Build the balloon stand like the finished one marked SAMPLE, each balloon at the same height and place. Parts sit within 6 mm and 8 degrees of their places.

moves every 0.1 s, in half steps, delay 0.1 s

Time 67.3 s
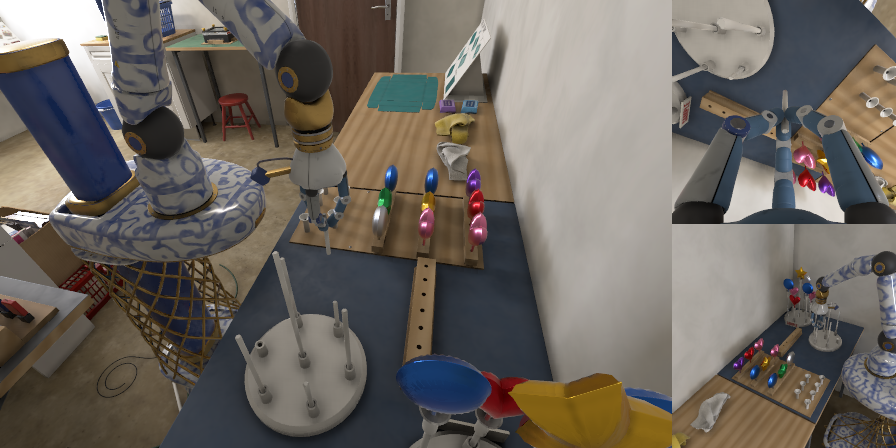C540 R493596364501600500524500597002t500492647i509505647m491504647e433489399

R399486449
R404496440
R413508433498500502500
R428528426
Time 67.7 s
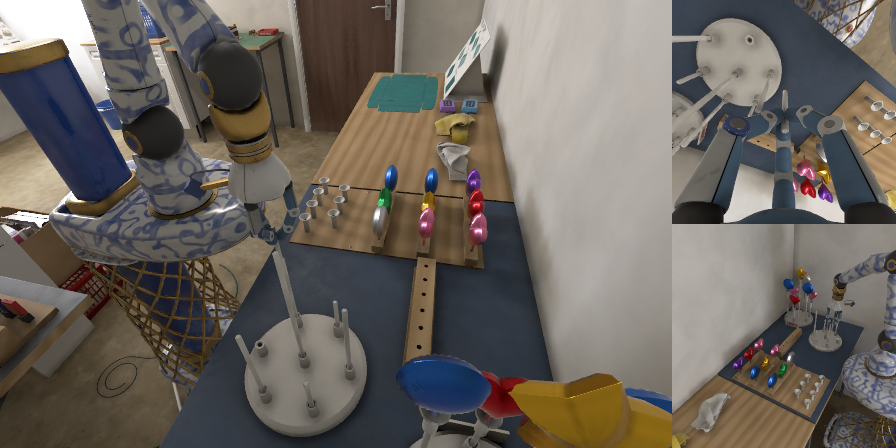C540 R470593352501600500524500597002t500492647i509505647m491504647e421486400

R443548423
R467570429498500500500
R487584437
R498580454
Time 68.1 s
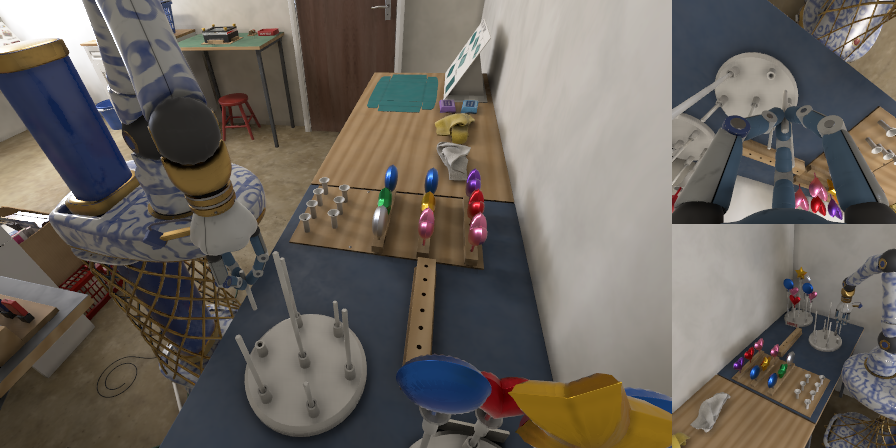C540 R460605337500600500524500597002t500492647i509505647m491504647e426488392

R502566467
R503538483
hold
hold
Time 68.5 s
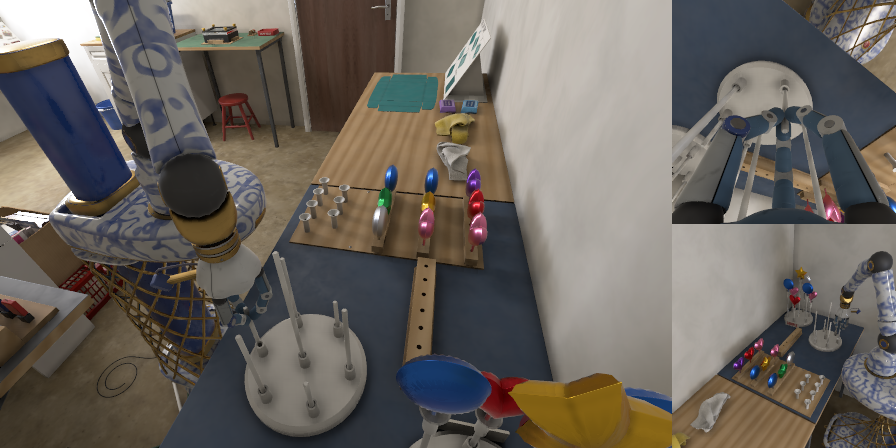C540 R460616331500600500524500597002t500492647i509505647m491504647e435494382

hold
R502510500
R502520500
R500522500
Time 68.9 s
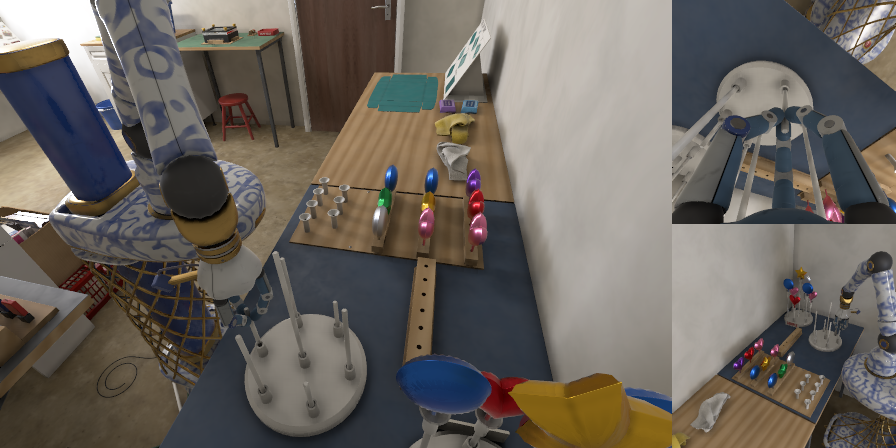C540 R460617331500600499524501597002t500492647i509505647m491504647e435494382

R500520500
R500522500
R500524500
R500522500
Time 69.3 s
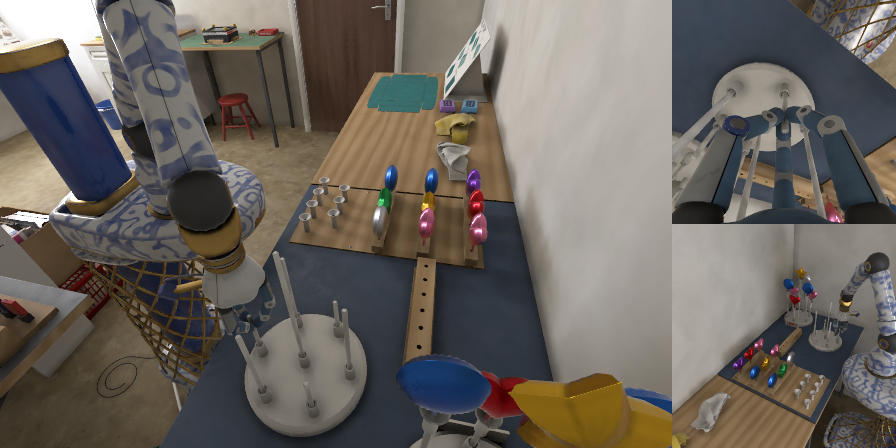C540 R460622331500600499524501597002t500492647i509505647m491504647e437496379

R500520500
R500514500
hold
hold
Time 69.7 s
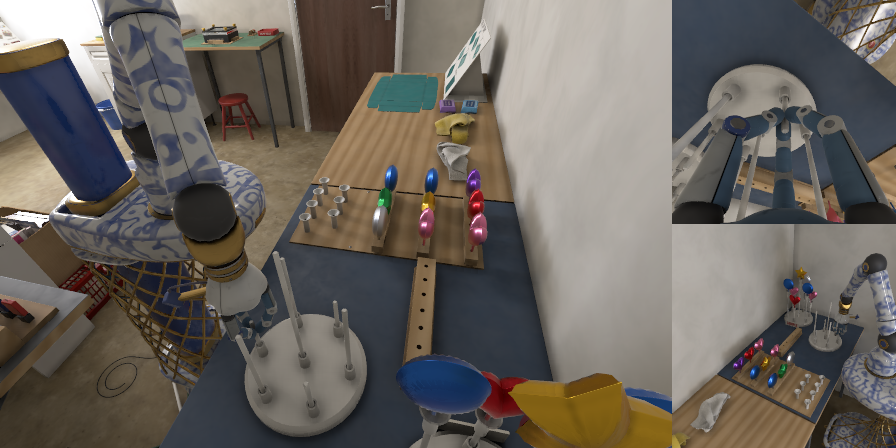C540 R460626331500600499524501597002t500492647i509505647m491504647e439498377

hold
Rt500500499i499499500m501500500
Rt500500499i499500500
Rt500499500i500501500m500500499
Ri500501499m500500499
Rt500499500i501501499m499501499
Rt500498500i502501500m498501500
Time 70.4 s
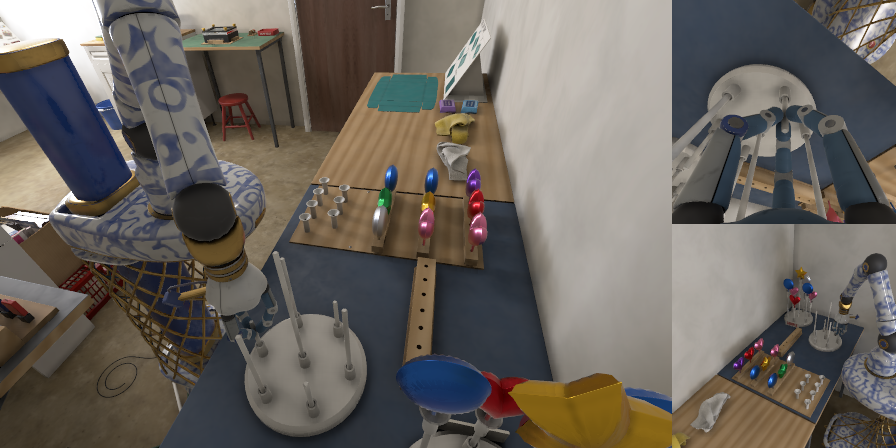C540 R460626331500600499524501597006t500490647i510505648m490505648e439498377

Rt500494500i505503500m496503500
Rt500490500i508505500m492505500
Rt500486499i512507499m489507499
Rt500484499i513508499m487508499
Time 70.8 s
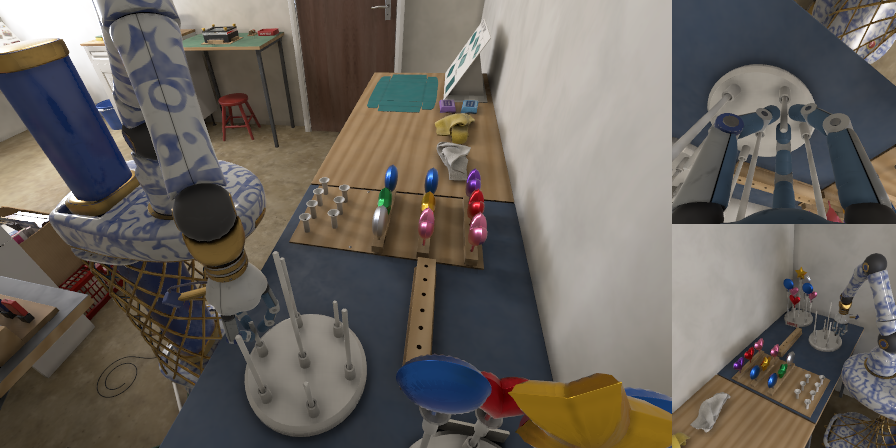C540 R460626331500600499524501597016t500485647i514508647m486507647e439498377

Rt500489500
Rm494504500
hold
hold
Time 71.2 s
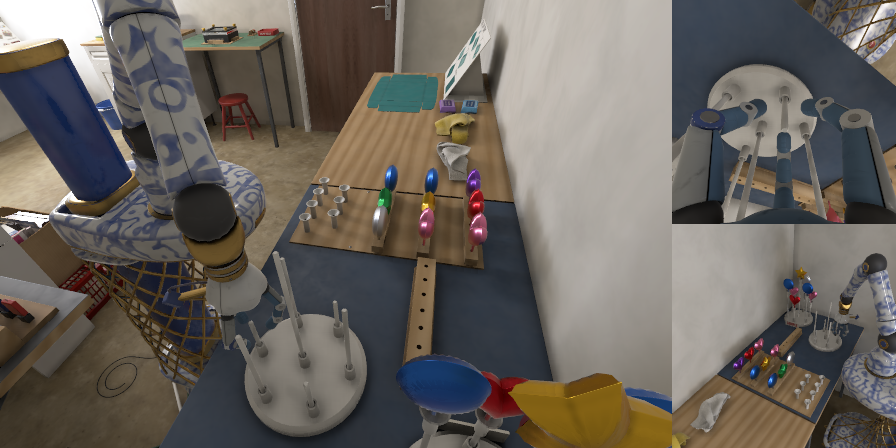C540 R460626331500600499524501597044t500470647i526515646m474515646e439498377

hold
hold
R500496500
R498478500
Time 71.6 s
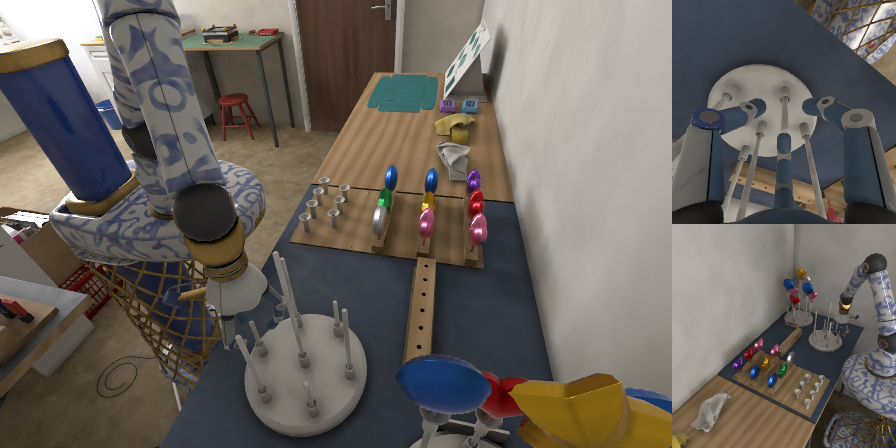C540 R460626331500600499524501597046t500469647i527516646m473515646e439498377

R498458500
R493442505e478476536
R488436512
R474434535502504500500
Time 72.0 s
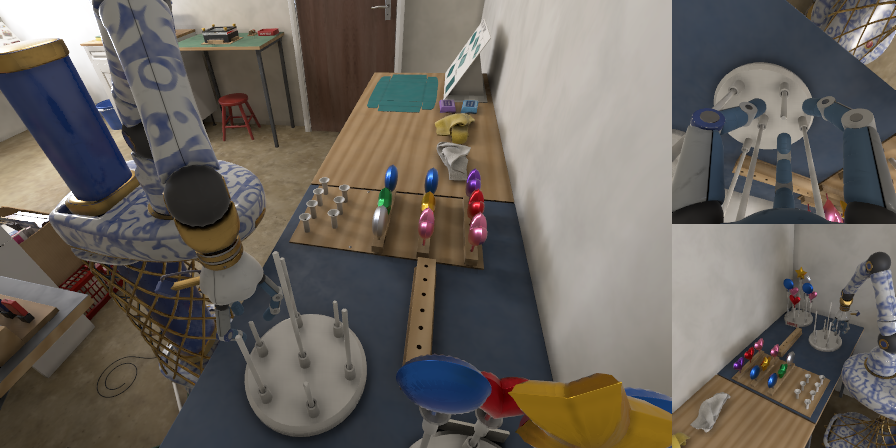C540 R459618331500600499524501597046t500469647i527516646m473515646e436494382

R464436557502506500500
R474454580500506500500
R495476596500506502500
R519500602502506502500
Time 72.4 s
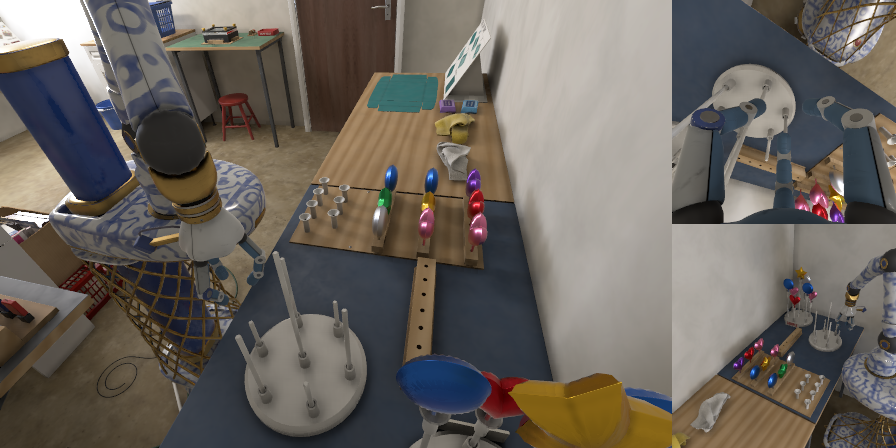C540 R454606342501600499527501596046t500469647i527516646m473515646e423487395

R533514602502508502500
R543524600502508502500
R548528597502508500500
R552528594502508500500
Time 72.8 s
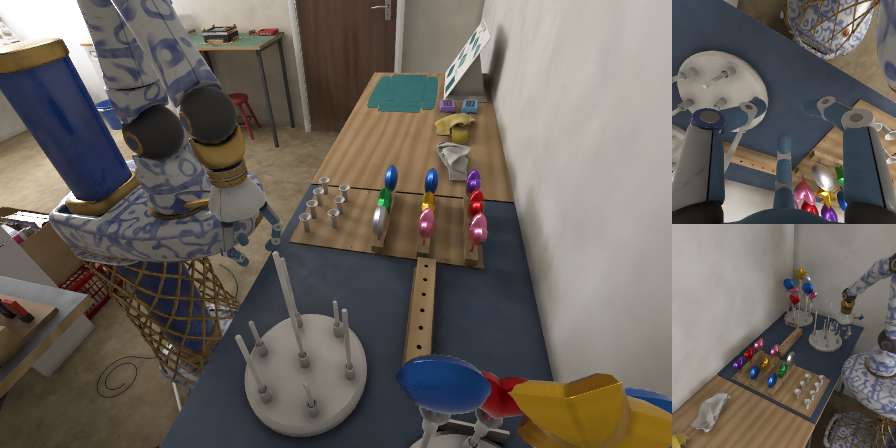C540 R459607363500600499532501595046t500469647i527516646m473515646e418485402

R552528594502508500500
R552528596502508500500
R552528596502508498500
R552532594504508497500
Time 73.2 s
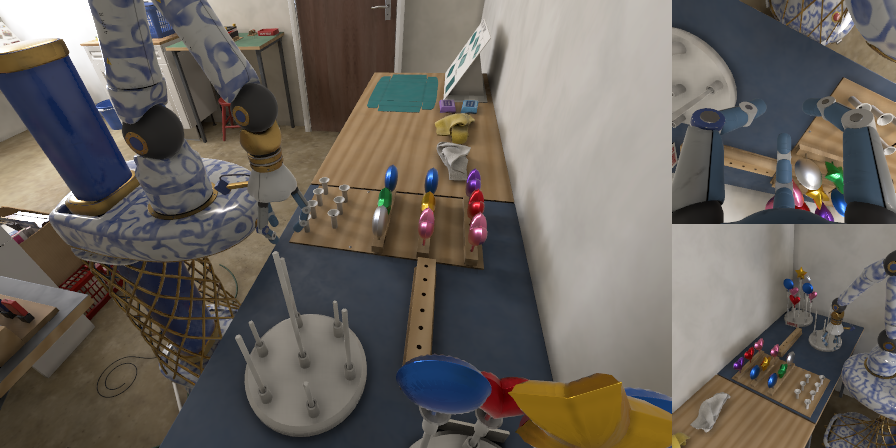C540 R470613383499600499538501593046t500469647i527516646m473515646e424486404

R552534594504508499500
R554534594502508500500
R554534594502508500500
R554536594502508498500e562526542
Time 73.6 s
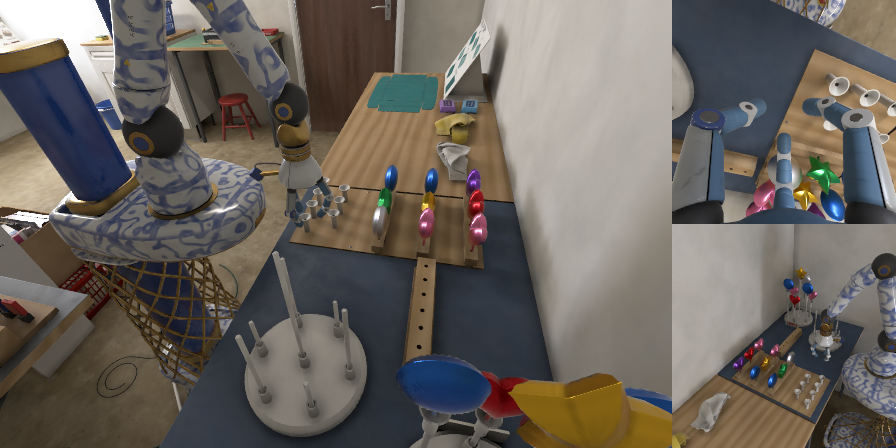C540 R480620403499600499543501590046t500469647i527516646m473515646e435489409

R553536590502506498500e559530546
R546530577502504500500e550528540
R537524558
R520514533502502498500
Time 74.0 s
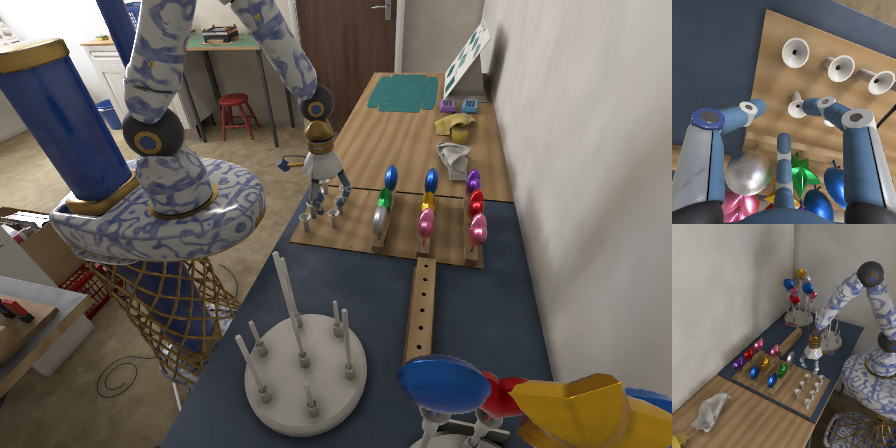C540 R491627420499600499547501588046t500469647i527516646m473515646e447495418

R506506513
R500500502
R500500500502500500500
hold
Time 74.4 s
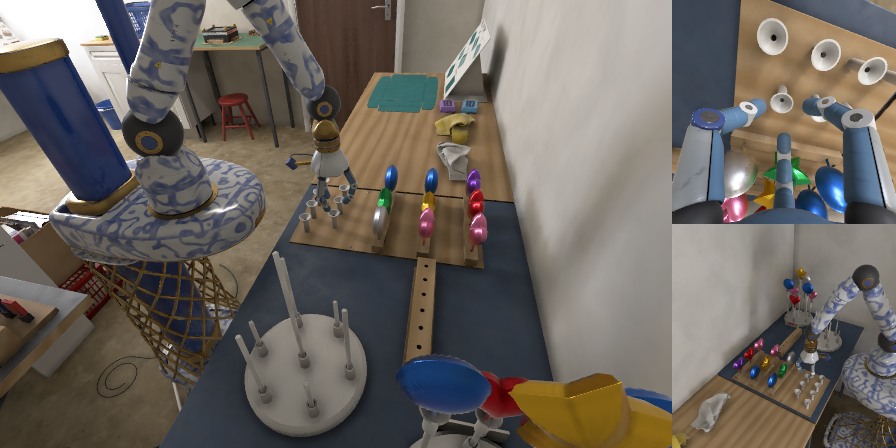C540 R493629425500600499548501588046t500469647i527516646m473515646e450496420

hold
R500518498
R499536496
R499546496
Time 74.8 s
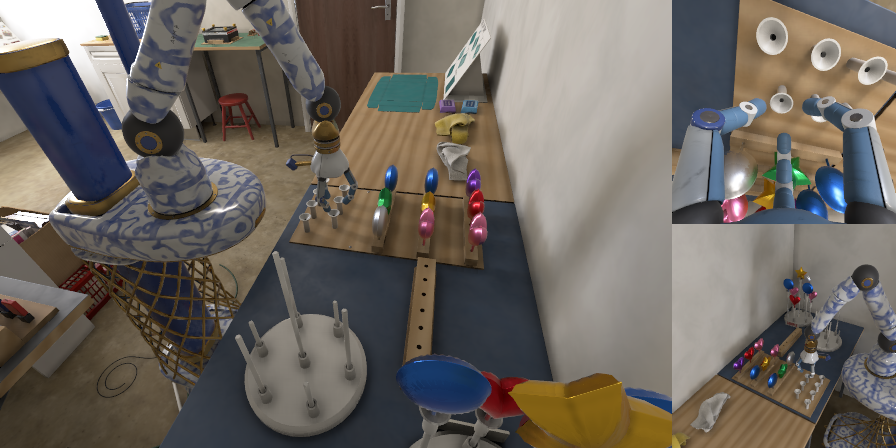C540 R493630425500600500548500588046t500469647i527516646m473515646e451497420

R500546498
R500544498
R500540498
R500524498
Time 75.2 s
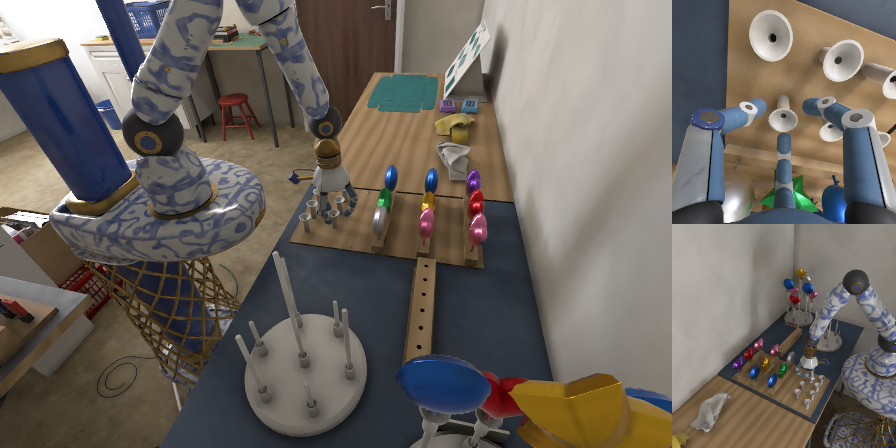C540 R493640424500600500548500588046t500469647i527516646m473515646e459502420

hold
hold
hold
Rt500515501i491495502m509495502
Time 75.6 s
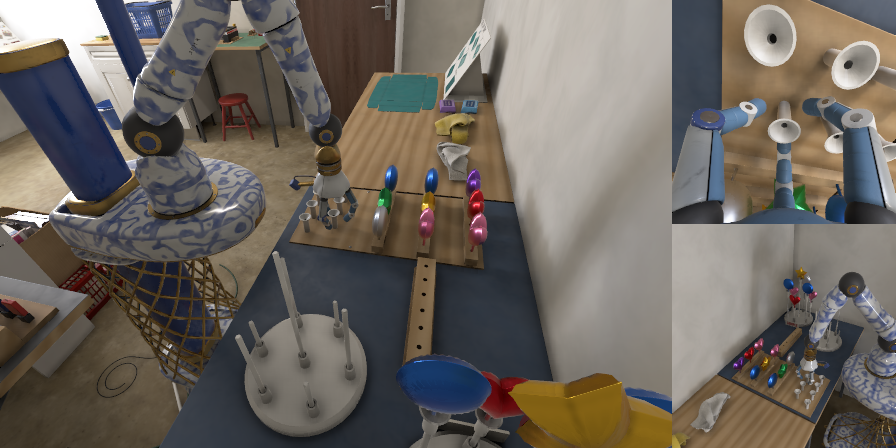C540 R493643424500600500548500588046t500469647i527516646m473515646e461504420

hold
Rt500517499i491495501m509494501
Ri488493498m512493498
hold
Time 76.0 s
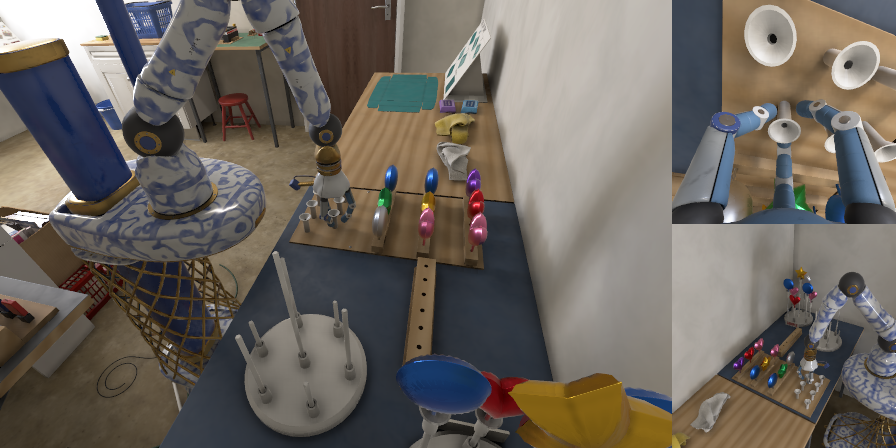C540 R493643424500600500548500588025t500484648i520512648m481511648e461504420

Rt500501500i493496499
Rt500501500i494496499m504498499
Ri490495498m506497499
Rt500503499i487493495m508497497
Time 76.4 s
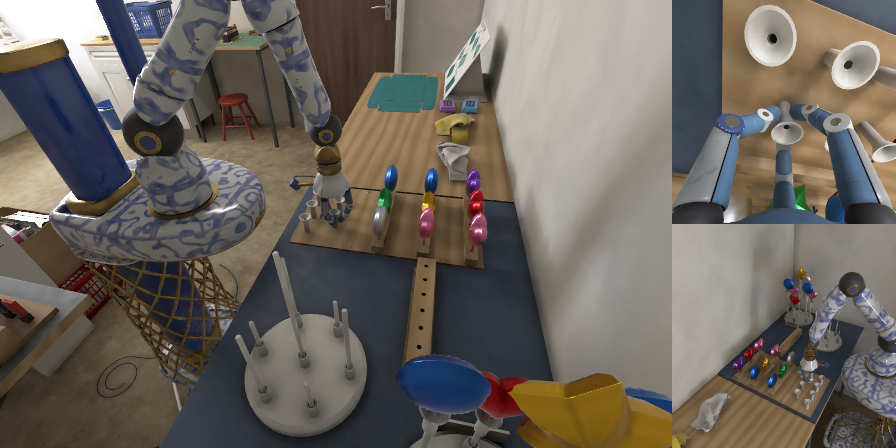C540 R493643424500600500548500588012t500487647i514508648m488507647e461504420

Rt500504498i485493493m509496496
Rt500506498i484493491m511497495
Rt500508496i485494491m512497493
R500498500
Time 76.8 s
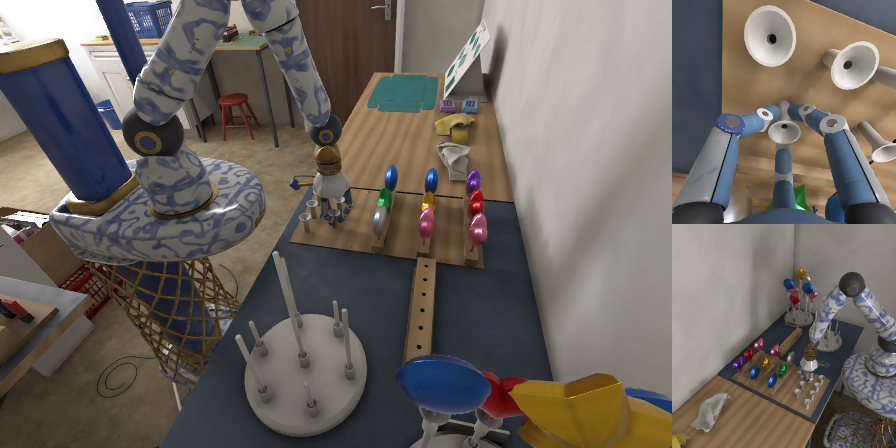C540 R493643424500600500548500588011t500487647i512506648m488506648e461504420

R500484500
R500468498
R500456498
R501450494
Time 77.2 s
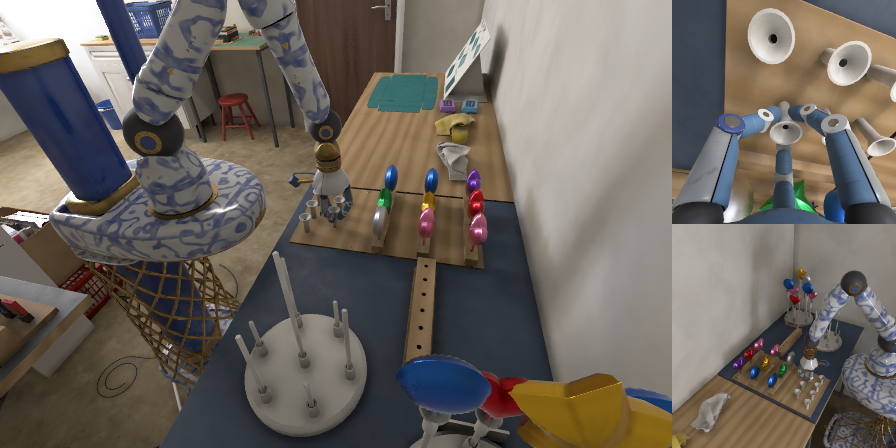C540 R493641424500600500548500588010t500488647i512507648m488506647e459502420

R503438473
R505426450
R507424428
R509428417
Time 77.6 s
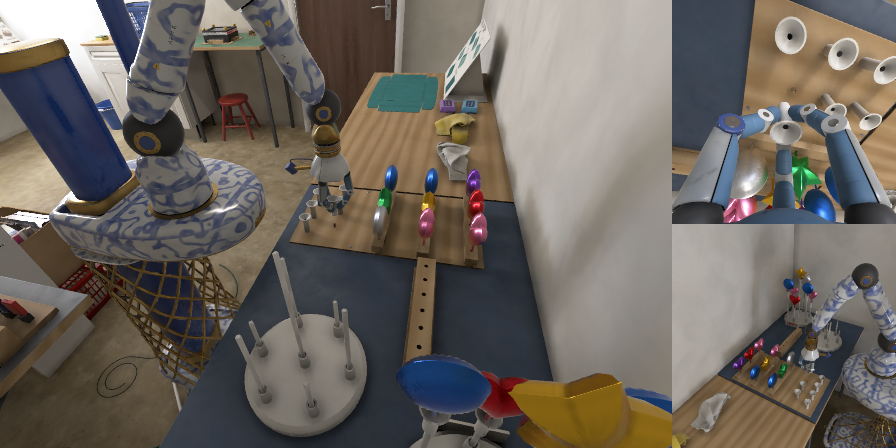C540 R494627419500600500548500588010t500488647i512507648m488506647e449495415

R512436408
R513442404
R513448402
R512452400
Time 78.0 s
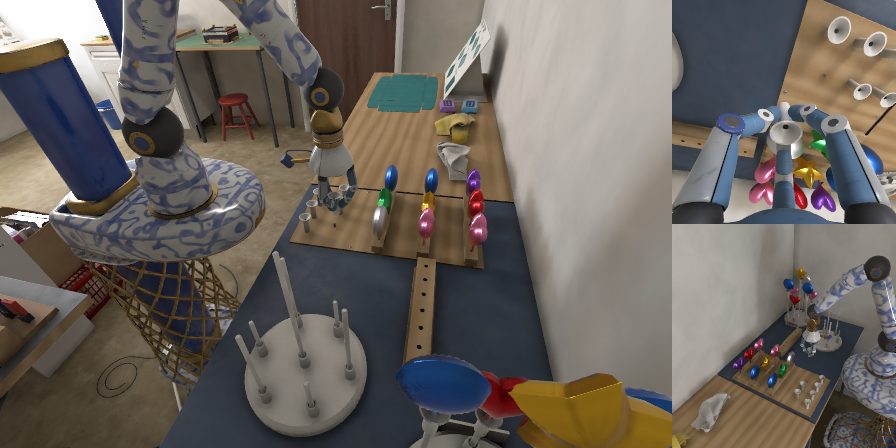C540 R496613400500600501548499588010t500488647i512507648m488506647e440491408

R510454399
R508454397
R505456395
R503458396e506506479
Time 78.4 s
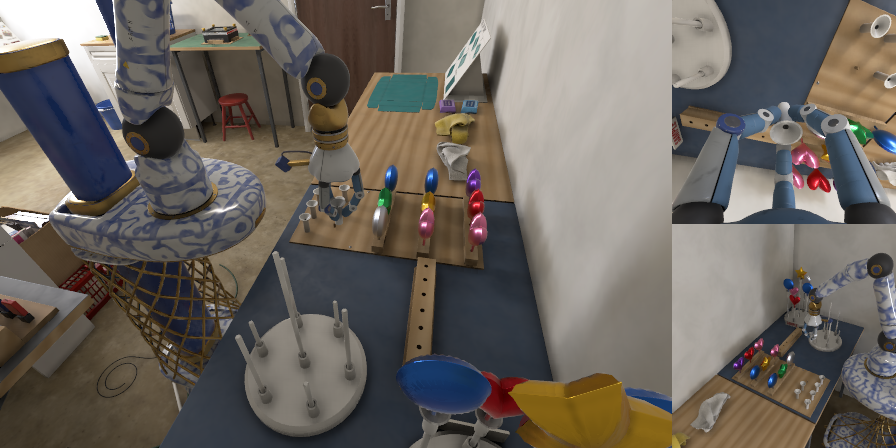C540 R498603379500600501548499588010t500488647i512507648m488506647e438490402

R501460396
R500460398
R499460394
R497462395
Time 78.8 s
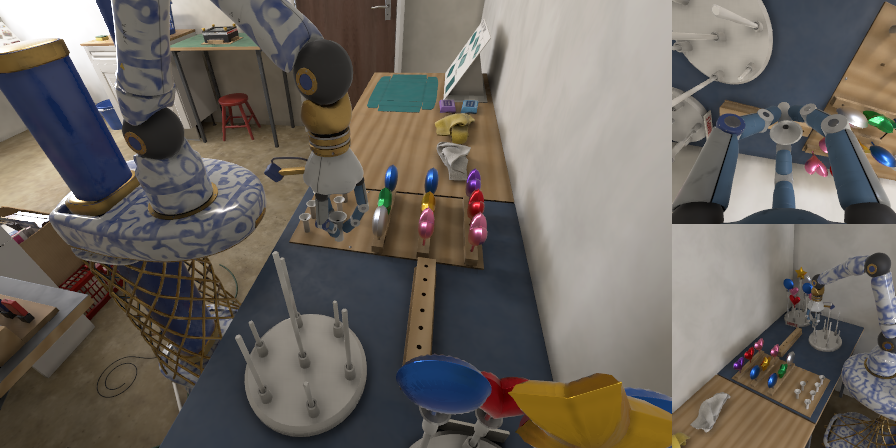C540 R499595360500600501548499588010t500488647i512507648m488506647e439492396

R497466395
R495470393
R495476391
R493486392
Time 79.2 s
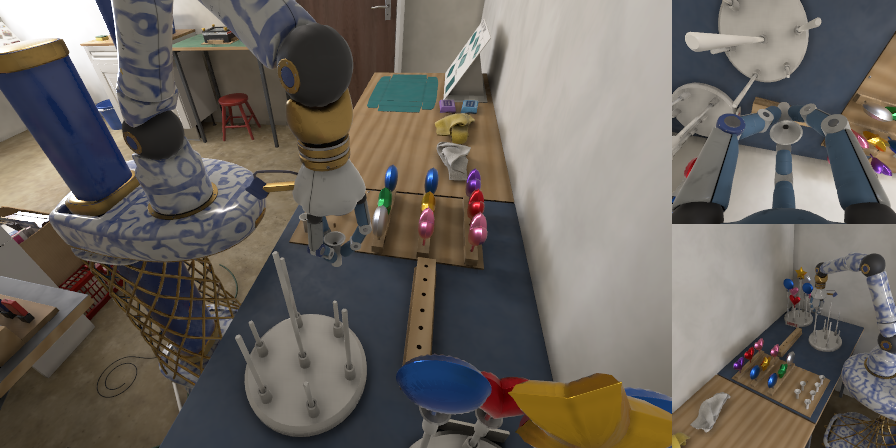C540 R499587337500600501548499588010t500488647i512507648m488506647e443496387

R486512399
R479540408
R466564427
R454576445
